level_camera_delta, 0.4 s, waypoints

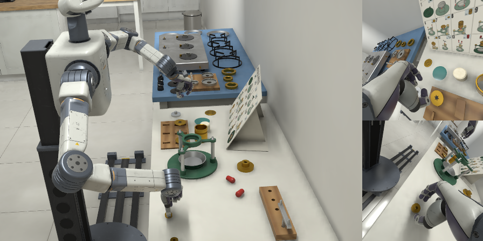R -88 1008 1229, 0 100 0, -4 0 100, 42, tips 15 18 124, 24 76 125, 6 75 126, -10 40 66, -22 39 60. L -18 876 1915, 0 100 0, -67 0 -74, 12, tips 17 -28 107, 17 -66 108, 7 -44 74, -10 -40 66, -21 -39 59. Base. Camera 1047, -2 47 88, 100 4 0

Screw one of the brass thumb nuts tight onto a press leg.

R500523500500500500501t500500500i500500500m500499500r499500500l500500500 L500500500500500500499t500500500i500500500m500500500r500500500l500500499 B500500500
